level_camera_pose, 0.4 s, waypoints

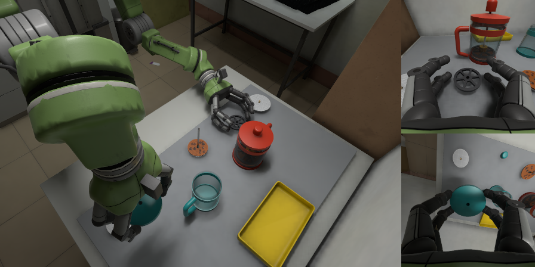R -87 386 132, 0 100 0, 49 0 87, 55, tips 19 -35 146, 18 35 147, -18 35 146, -18 -36 147. L 137 547 455, 56 24 -79, -82 0 -58, 67, tips 18 42 146, 18 -42 146, -18 -42 147, -18 42 147. Base. Camera 600, 3 81 59, 100 -4 0
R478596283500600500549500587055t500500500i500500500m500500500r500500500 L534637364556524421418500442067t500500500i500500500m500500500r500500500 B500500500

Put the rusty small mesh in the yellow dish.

R478596283500600500549500587039t500507499i499488498m499488498r499513498 L530629363551528419415500447070t500502500i500498500m500498500r500502500
